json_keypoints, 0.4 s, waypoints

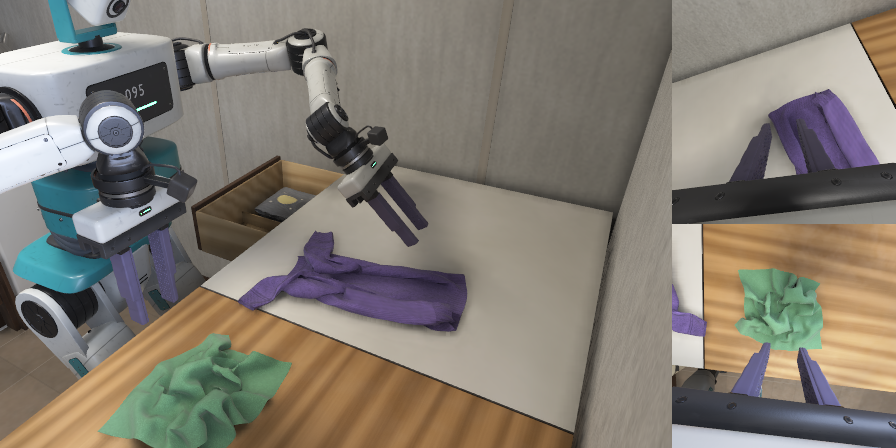R 399 -299 972, 0 0 -100, -12 -99 0, 43. L 667 101 923, 66 7 -75, -11 -97 -19, 40. Base. Camera 841 -700 1417, -33 79 -51, 92 38 -1
{"right": {"points": [399.7, -298.3, 1091.9, 403.2, -267.4, 971.8, 395.3, -329.9, 972.0]}, "left": {"points": [588.0, 92.8, 1013.5, 663.3, 72.1, 917.5, 670.1, 130.8, 929.1]}, "base": [0.0, 0.0, 0.000]}

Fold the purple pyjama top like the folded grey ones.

{"right": {"points": [399.6, -298.1, 1092.3, 403.1, -267.3, 972.2, 395.3, -329.7, 972.4]}, "left": {"points": [646.9, 143.7, 966.4, 731.0, 101.4, 885.6, 738.9, 164.2, 885.7]}, "base": [-0.2, 0.0, 0.000]}
